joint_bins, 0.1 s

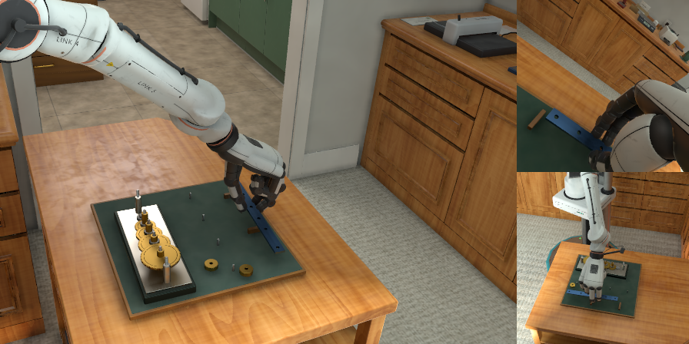R joints -44 46 84 -49 24 56, 626 498 74, 0 1 -100, 94 33 0, 16, tips 22 49 176, 34 86 178, 9 86 178, -14 58 82, -30 59 75. Torso joints 520. Base. Camera 506 -515 792, 11 84 -53, 99 -9 7

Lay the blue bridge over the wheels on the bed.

126 127 126 122 137 137 2 128 128 128 128 128 128 128 128 128 128 128 128 128 128 128 128 128 128 128
